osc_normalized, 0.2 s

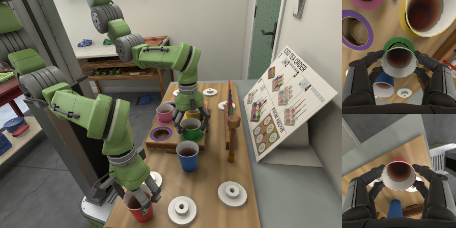R 487 -333 88, 0 0 -100, -97 25 0, 54, tips 19 -35 147, 18 35 146, -18 32 146, -18 -33 146. L 540 -34 96, 0 0 -100, 82 58 0, 61, tips 19 39 146, 18 -38 147, -18 -35 146, -18 36 146. Base. Camera 718 -547 524, -37 75 -55, 92 36 -12

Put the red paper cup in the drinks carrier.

[0.000, 0.000, 0.000, 0.000, 0.000, 0.000, 0.37, 0.000, 0.000, 0.000, 0.000, 0.000, 0.000, 0.000, 0.000, 0.000, 0.000, 0.000, 0.000, 0.000, 0.000, 0.000, 0.000, 0.000, 0.000, -0.33, 0.000, 0.067, 0.000, 0.000, -0.070, 0.000, 0.000, -0.084, 0.000, 0.000, 0.078, 0.000, 0.000, 0.000, 0.000]
